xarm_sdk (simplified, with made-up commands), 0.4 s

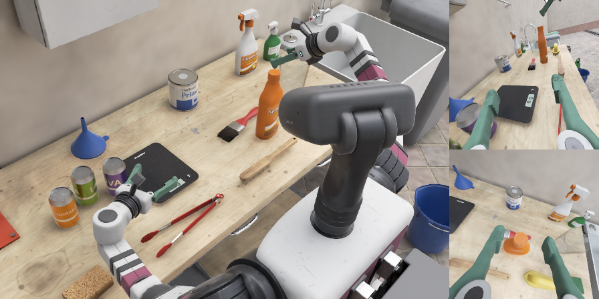R 574 -537 318, 76 6 -64, 8 -100 0, 70. L 563 -26 171, 35 -92 -16, -93 -36 2, 95. Camera -143 464 1080, 50 -53 -69, -70 -71 4
right.set_servo_cartesian([574.2, -537.3, 318.1, 179.9, -49.9, 4.7])
right.set_gripper_position(594)
left.set_servo_cartesian([563.3, -26.1, 170.8, 172.8, -80.7, -61.8])
left.set_gripper_position(806)

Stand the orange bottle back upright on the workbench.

finish()
